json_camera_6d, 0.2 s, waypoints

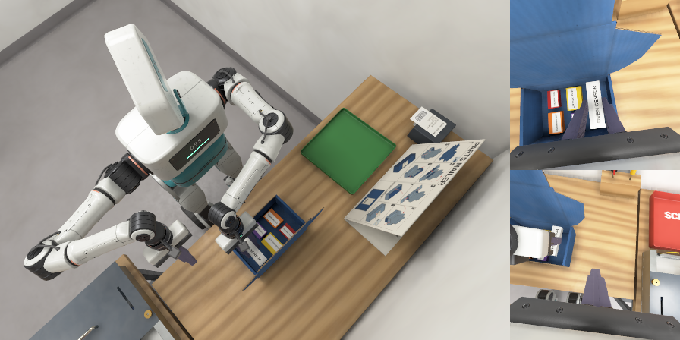R -200 283 998, 32 55 77, -72 67 -18, 0. L -11 271 1085, 31 56 77, -73 66 -18, 33. Base. Camera 1212, -8 -35 -93
{"right": {"position": [-0.200, 0.283, 0.998], "rotation": [0.619, 0.498, -0.607, -0.719, 0.670, -0.183], "gripper": 0.000}, "left": {"position": [-0.011, 0.271, 1.085], "rotation": [0.613, 0.502, -0.611, -0.726, 0.663, -0.183], "gripper": 0.033}, "base": [0.000, 0.000, 0.000]}

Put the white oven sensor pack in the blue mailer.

{"right": {"position": [-0.200, 0.283, 0.998], "rotation": [0.619, 0.498, -0.607, -0.720, 0.670, -0.183], "gripper": 0.000}, "left": {"position": [-0.009, 0.274, 1.097], "rotation": [0.614, 0.501, -0.610, -0.724, 0.665, -0.183], "gripper": 0.023}, "base": [0.000, 0.000, 0.000]}
